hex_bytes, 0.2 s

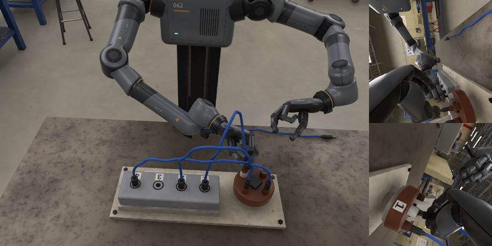R 181 716 542, 11 24 -96, 99 -6 10, 0, tips 16 42 120, 24 54 124, 6 46 120, -14 43 56. L 307 675 633, -47 50 -73, 87 15 -46, 37, tips 16 -20 123, 26 -73 125, 6 -73 125, -13 -40 67. Base. Camera 856, 0 71 71, 100 0 0

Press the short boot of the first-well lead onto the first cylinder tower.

83A7F6807800800800FFF8008008008008008008008008008008008008008008008008008009BF800800800800800800800800800800800800800800800
